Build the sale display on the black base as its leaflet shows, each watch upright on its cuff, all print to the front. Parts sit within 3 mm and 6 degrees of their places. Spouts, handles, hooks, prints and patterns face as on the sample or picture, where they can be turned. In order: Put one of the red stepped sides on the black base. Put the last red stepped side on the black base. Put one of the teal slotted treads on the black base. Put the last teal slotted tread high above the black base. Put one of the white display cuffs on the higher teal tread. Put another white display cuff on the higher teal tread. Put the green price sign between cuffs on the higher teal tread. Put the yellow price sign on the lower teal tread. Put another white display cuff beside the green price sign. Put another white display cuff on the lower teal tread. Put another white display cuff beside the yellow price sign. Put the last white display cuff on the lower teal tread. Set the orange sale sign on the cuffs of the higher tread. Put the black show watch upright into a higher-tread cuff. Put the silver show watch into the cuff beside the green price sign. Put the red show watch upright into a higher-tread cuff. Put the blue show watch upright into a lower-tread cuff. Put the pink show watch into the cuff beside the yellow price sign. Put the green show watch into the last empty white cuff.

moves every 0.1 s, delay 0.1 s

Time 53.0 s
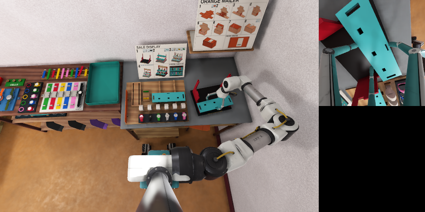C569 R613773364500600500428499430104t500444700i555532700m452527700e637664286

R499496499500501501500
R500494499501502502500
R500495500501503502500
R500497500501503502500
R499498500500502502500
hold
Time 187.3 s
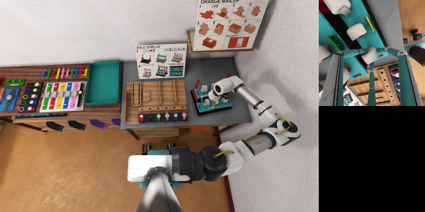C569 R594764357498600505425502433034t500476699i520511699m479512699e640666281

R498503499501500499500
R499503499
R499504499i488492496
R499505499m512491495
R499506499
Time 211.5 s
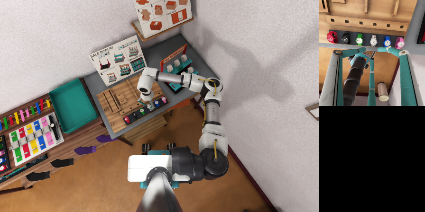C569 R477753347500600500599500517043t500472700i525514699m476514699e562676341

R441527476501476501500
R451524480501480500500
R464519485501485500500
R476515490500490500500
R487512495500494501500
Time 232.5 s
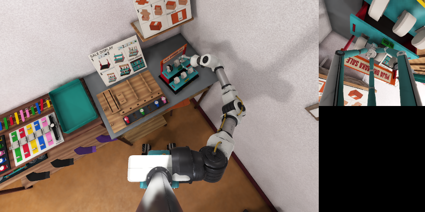C569 R548745443452569555423498436029t500478699i518510699m482509699e605693316

R497498498
R495498498
R493498496
R491498494
R490498492
R489498491
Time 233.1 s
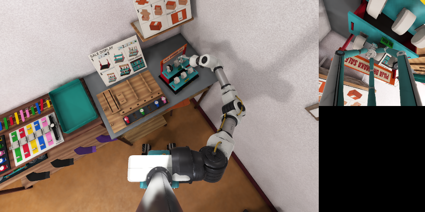C569 R546745442452569555423498436029t500478699i518510699m482509699e605694316

R488498490
R488499490
R490499491
R492500493
R494501495
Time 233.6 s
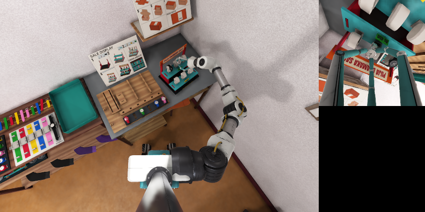C569 R542745439453569555423498436029t500477699i518510699m481509699e607694315

R496501497
Ri493491497
hold
hold
R500500501
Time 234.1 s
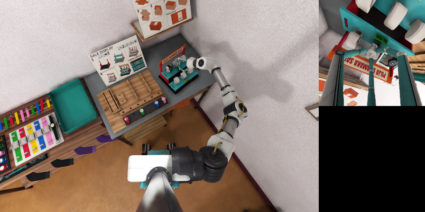C569 R541745439452569555423498436029t500477699i517510699m481508699e607694315

R502499503
R505499505
R506498505
R507498505
R506497505
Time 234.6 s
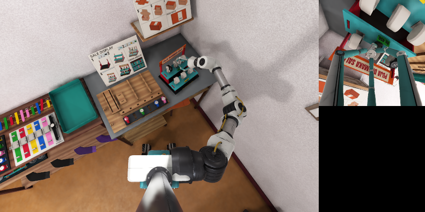C569 R543746440452569555423498436029t500477699i518509699m481509699e606694315

R507497505
R506497505
R506498505
R505498504
R504497503
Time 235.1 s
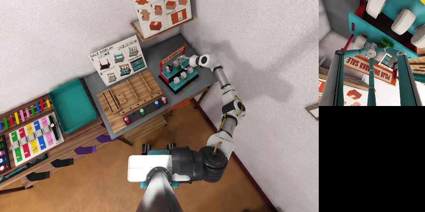C569 R547745443452569555423498436029t500477699i518509699m482509699e604693316

R502497501
hold
hold
hold
hold
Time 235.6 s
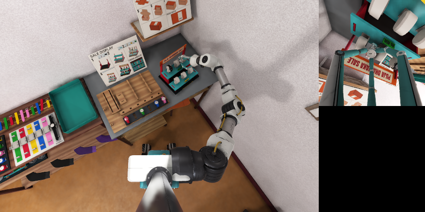C569 R548745444452569555423498436029t500477699i518509699m482509699e604693317

hold
hold
R498498497499499500500
R497499496499497500500
R496499495498496500500
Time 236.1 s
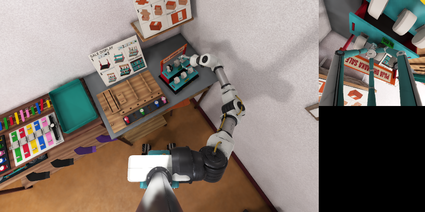C569 R547745443452569554424497435029t500477699i518509699m482509699e604693317

R495499495
R494498495499498500500
R493498494
R494498494i494491497m507492497
R494498494
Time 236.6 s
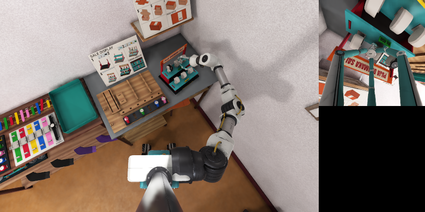C569 R545745441450570551426496433029t500477699i518509699m482509699e604693317

R495498494
R495498495
R496498496
hold
hold
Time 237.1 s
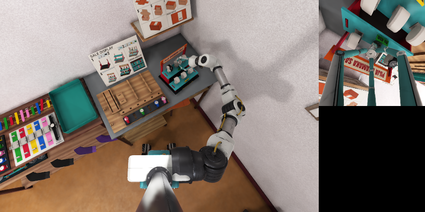C569 R544745440450570551426496433029t500477699i518509699m482509699e605693316

hold
hold
R498498497
R496499496
R495499495501501500500
R494499495
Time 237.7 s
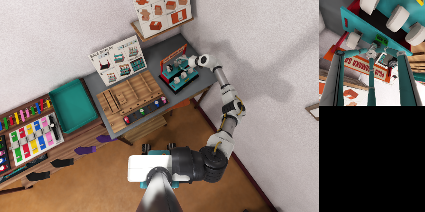C569 R543745439450570551426496433029t500477699i518509699m482509699e605693316

R494499495
R494498495
hold
hold
hold
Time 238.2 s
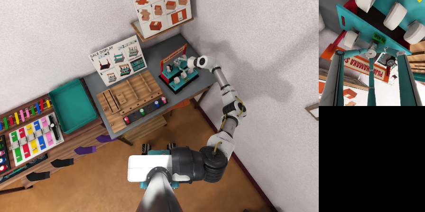C569 R542746438450569552426497433030t500477699i518509699m482509699e606694315

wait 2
R498499498t500506498i497495498m503496498
Rt500501500i500500501m500500501
Rt500499500i501500500m499500500
Rt500498500i501501500m498501500
Rt500498500i502501500
Rt500497500i502501500m497502500
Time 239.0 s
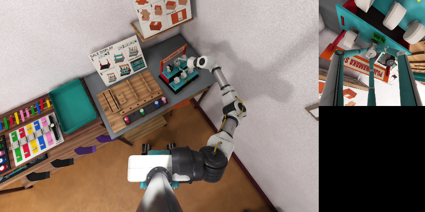C569 R541746438450569552426497433034t500475699i520510699m480510699e606694315

R499498499t500498500i502501500
Rt500499500i502502500m498502500
hold
Rm499502500
Ri501501500
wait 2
R502495496
R505491492
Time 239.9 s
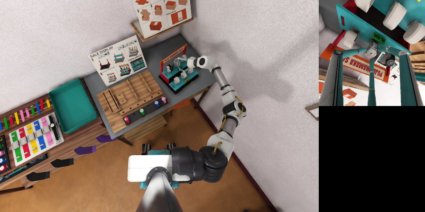C569 R541746438450569552426497433041t500473699i524513700m477513699e606694315

R508487490
R507486488t500499500i501501500m499501500
R501489485
R492494481499500500500
R480498471498500499500
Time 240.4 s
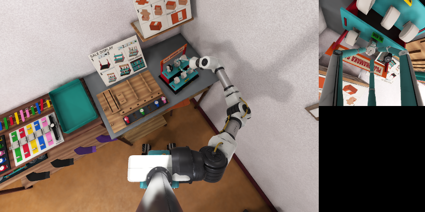C569 R544741434450569552425497433043t500472700i524514700m476514699e610692312

R470501462497501498500
R460502452496501497500
R452503444495501496500
R447504440493501496500
R444504439492501496500
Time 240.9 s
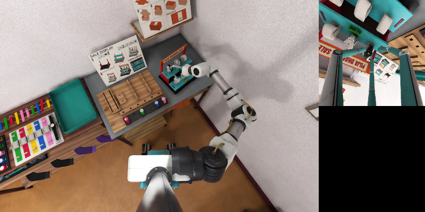C569 R529743415454574549424496435043t500472700i525514700m476514699e615691308

R443505439492501495500
R442505440492501494500
R441506441491502494500e477503520
R441506442490502493500
R441507443490503493500
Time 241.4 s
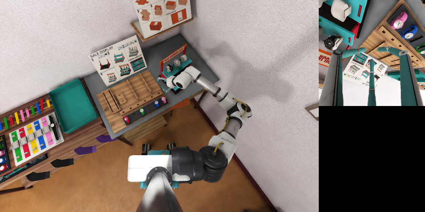C569 R505746389461582541422495437043t500472700i525514700m476514699e611691313

R440507443490503492500
R439507445490503492500
R438509445489503491500
R438510447489503491500e431509526
R437512447488503491500e426507523
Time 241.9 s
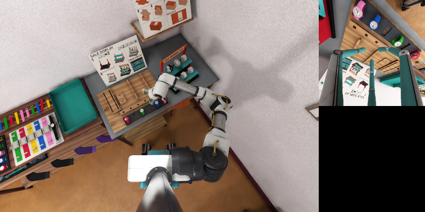C569 R478752362474593528419495442043t500472700i525514700m476514699e583697328

R437513449488503490500e422508517
R436515449488504490500e417509510
R436516451488504489500
R437518453488504489500
R444518459489503490500
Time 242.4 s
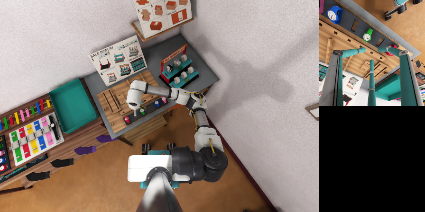C569 R452759340490599511415498448043t500472700i525514700m476514699e547700332

R452518465491503492500
R465515475493502494500
R476513483496502496500
R487511491498501498500
R494510496
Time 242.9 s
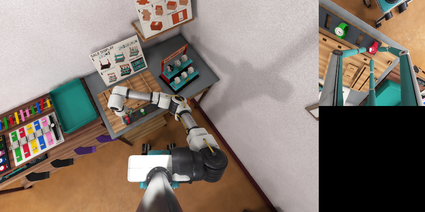C569 R439766330500600501413501451043t500472700i525514700m476514699e528702328

R498507498
hold
hold
hold
hold
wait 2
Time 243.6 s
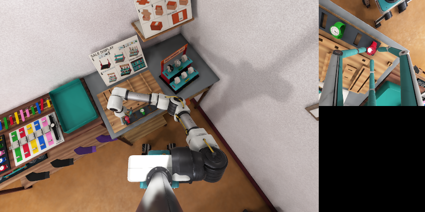C569 R439768329500600501413500451043t500472700i525514700m476514699e528703327

hold
hold
R500500500
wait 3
R500503499
R500507499
R501512498
R500515498
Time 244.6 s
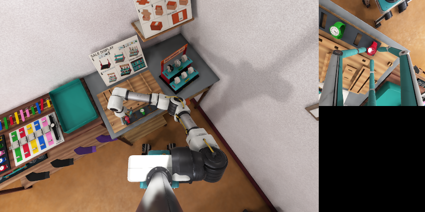C569 R439770329500600501413500451043t500472700i525514700m476514699e528704327

R500514499
R500511499
R499506500500500500500
R500503499
hold
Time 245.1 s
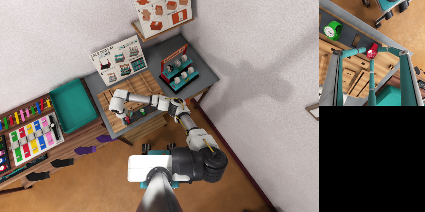C569 R439775329500600501413500451043t500472700i525514700m476514699e528705326

Rt500503500i497499500m501499500
Rt500508500i493496500m506496500
Rt500512500i490494500m509494500
Rt500511500i490494500m510494500
Rt500502499i497498499m502499499
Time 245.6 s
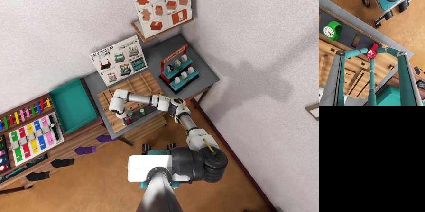C569 R439775329500600501413500451032t500478700i519512700m480512700e528705326

Rt500506497i493494496m506495497
Rt500511495i488491494m512492495
Ri488491495
Rm511492496
R499499499i490491496m511491496
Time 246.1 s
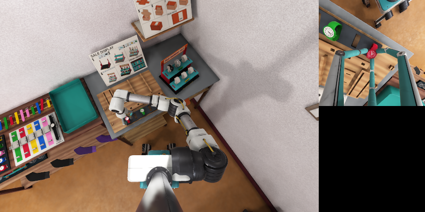C569 R439775329500600501413500451029t500479699i517512699m481512699e528705326

Ri490490496
hold
hold
R500493499
R500487499
R499481499
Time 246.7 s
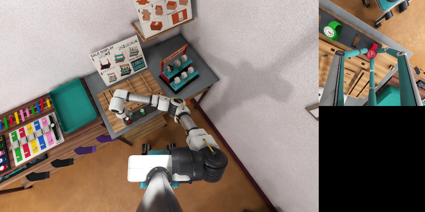C569 R439774329500600501413500451029t500479699i518511699m482511699e528705326

R500479500m510491496
R505479503
R512481507
R524481516501500500500
R535478524502500501500i490490496m509490496
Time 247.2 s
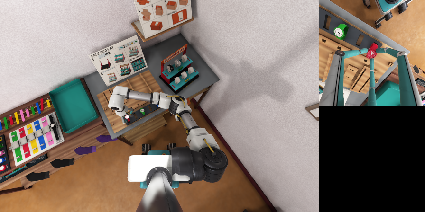C569 R443765332500600501413500451029t500478699i518511699m482511699e532701329

R548475533503499502500
R557473538504499503500
R562473543505499504500
R563474545505499504500
R563475547506498504500
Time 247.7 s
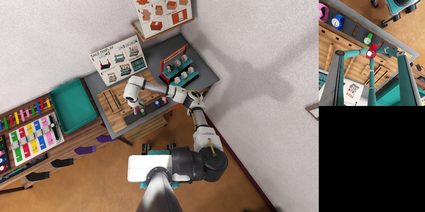C569 R466754349494600507414499449029t500478699i518510699m482510699e557696334

R563477547507498505500
R562479547507498505500
R563480547508499505500
R562481548508499505500
R562482549509498506500i491490496
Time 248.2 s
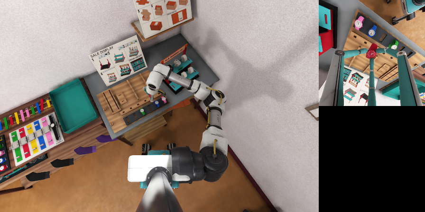C569 R492745370486597518415498447029t500478699i518510699m482510699e586690330

R562483549509498506500
R563484549509498506500
R563486549510498506500
R562486551510498507500m508491497
R562488551510498507500
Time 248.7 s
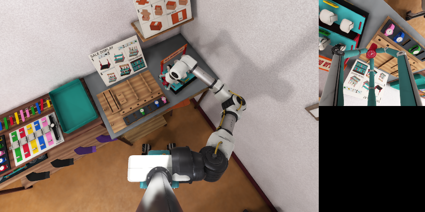C569 R519739393476592530417497444030t500478699i518510699m482510699e607686319

R562489552511499507500
R561490552511499507500
R561491553511499507500
R560493554511498507500
R559496556512498507500i492490497m508490497
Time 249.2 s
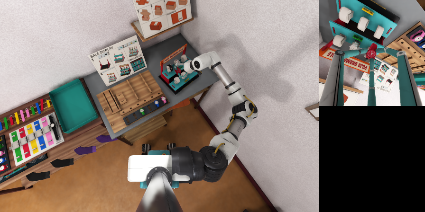C569 R544734417465584542419496441030t500478699i518510699m481510699e616685311

R556499557512498507500
R553503559512499507500
R543510560511499506500
R532517558510500505500
R513524548507500503500
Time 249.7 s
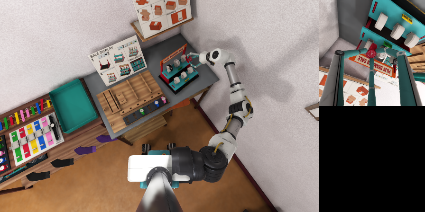C569 R565737444456572553421497439030t500478699i518510699m481510699e608689316

R498525537505500501500
R489521523
R488516514
R491508506
hold
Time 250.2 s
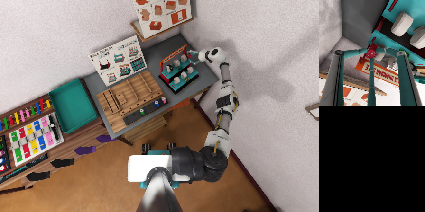C569 R565745455455569556421498438030t500478699i518510699m481510699e596690324

hold
R499498498500501500500
hold
Ri493491497m507490497
hold
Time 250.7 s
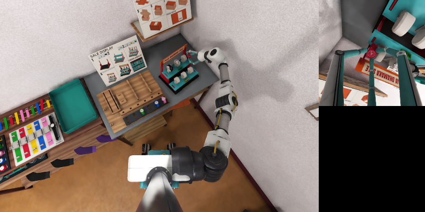C569 R564746456455569556421498439030t500478699i518510699m481510699e595690324

hold
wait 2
R498497497
hold
R498497497
hold
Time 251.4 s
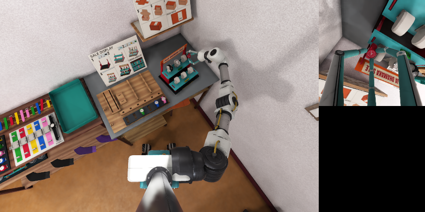C569 R564745455455569556421498439030t500477699i518510699m481510699e595691324

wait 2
R497499498500499500500
R495499498499498501500
R493499496
R491498494
R490499491
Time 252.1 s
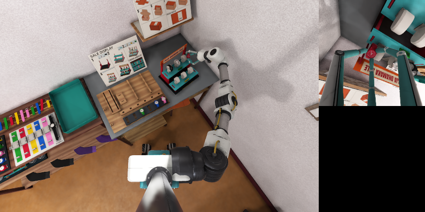C569 R562746454453569555422497438030t500477699i518510699m481510699e595691324

R490498490
R489498490
R488498490
R489499491
R492499492
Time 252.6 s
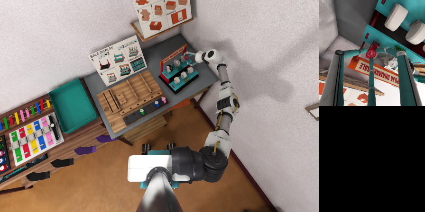C569 R558746451454570555422497438030t500477699i518510699m481510699e597693322

hold
hold
R498498498
hold
hold
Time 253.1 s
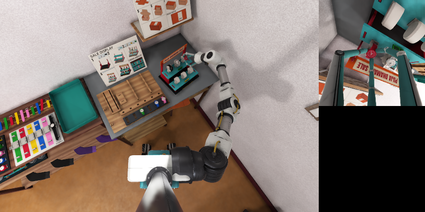C569 R557746450454569555422497438030t500477699i518510699m481510699e599693321

Rt500506499i497495499m504495499
Rt500499500i500500501m500500501
Ri501500500m499500500
Rt500499500i501501500m499501500
Rt500499500i502501499m498501499
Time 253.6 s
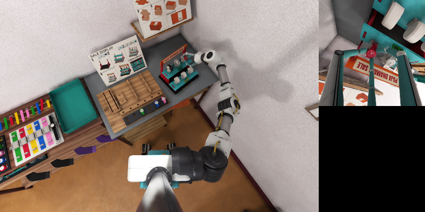C569 R557746450453569555422497438033t500475699i519511700m480511699e599693321

Rt500498500m497501500
Ri502501500
Ri503502500m498501500
Rm499502500
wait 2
R501495495
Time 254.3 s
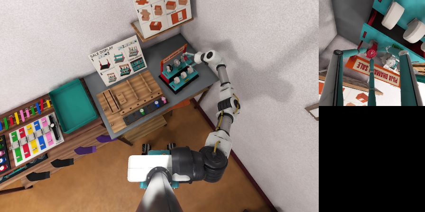C569 R557746450453569555422497438040t500473699i523513699m477513699e599693321

R504491492
R507487489t500499500
R507485488500499499500t500498500i501501500m499501500
R503488488501496496500
R497492487503493493500
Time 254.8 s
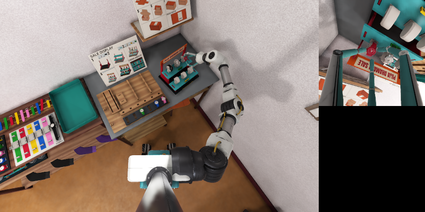C569 R559742447454570555423498437043t500472699i524514699m476514699e604692318

R489496482505486487500
R484498476507481482500
R479498470508475477500
R476499466508471475500
R474500464508468474500
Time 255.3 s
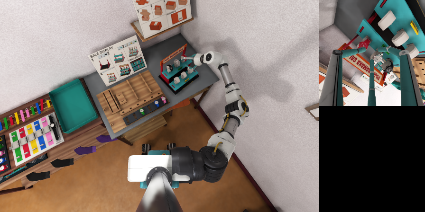C569 R553742436459577549447523419043t500471699i524514699m476514699e609690315

R472501463508467474500
R472502462507466475500
R470502460506466476500
R470504458506465477500
R469504457505464477500
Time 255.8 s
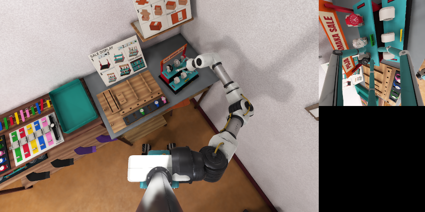C569 R543744421466585540498542409043t500471699i524514699m476514699e611687314

R467506455504464478500
R465508454503463479500
R463511452503463480500
R462513451502462481500
R460514450501462482500
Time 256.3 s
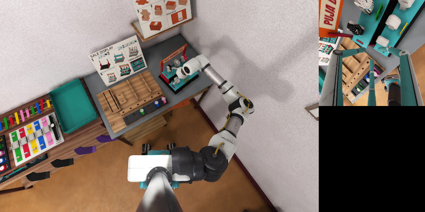C569 R529748401476592530558539428043t500471699i524514699m476514699e610684316

R459515451500461483500
R460517453499461484500
R461518455498460485500
R463517459498460486500
R464516463497460486500
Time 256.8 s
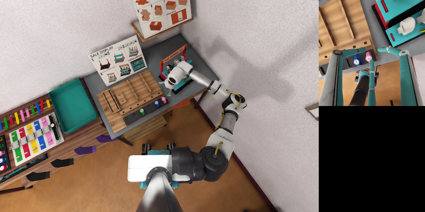C569 R512757379486598517597517481043t500471699i524514699m476514699e600685324

R467515466496460487500
R469514470496460488500
R472513474495462490500
R475511477495466492500
R481509482495474494500
